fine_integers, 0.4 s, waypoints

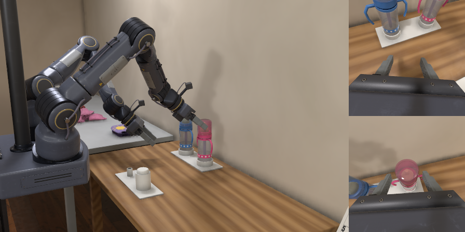R 636 -76 181, 73 -11 -67, -16 -99 0, 76. L 496 86 91, 63 -32 -71, -45 -90 0, 66. Base. Camera -165 -1463 595, 43 87 -23, 89 -45 -2
63620,-7621,18080,28073,-2199,12458,7563,49621,8582,9124,26748,-6268,11077,6579,0,0,0

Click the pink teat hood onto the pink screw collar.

60916,-7155,22318,28980,675,12500,7563,49651,8534,9156,26755,-6271,11077,6580,-8,11,-1
